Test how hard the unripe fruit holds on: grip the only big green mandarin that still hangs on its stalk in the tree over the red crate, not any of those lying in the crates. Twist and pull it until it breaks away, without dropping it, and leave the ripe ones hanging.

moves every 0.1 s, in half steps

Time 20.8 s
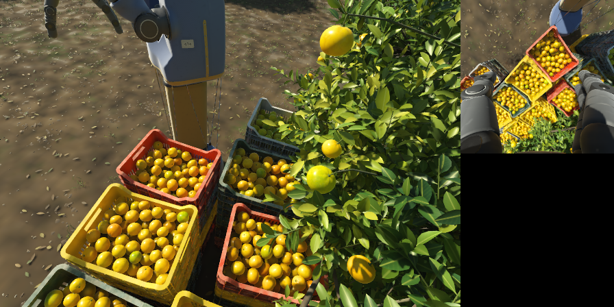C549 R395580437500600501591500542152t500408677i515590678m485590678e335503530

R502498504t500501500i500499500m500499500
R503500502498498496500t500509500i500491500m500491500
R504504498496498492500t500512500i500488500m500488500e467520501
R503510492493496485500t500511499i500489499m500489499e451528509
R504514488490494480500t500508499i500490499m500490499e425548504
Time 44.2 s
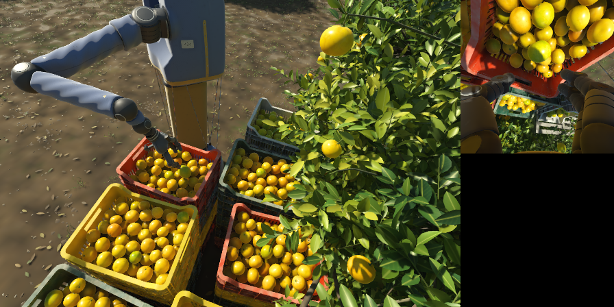C549 R450727433546588509481500598087t500445676i515554678m485554678e308641459

done
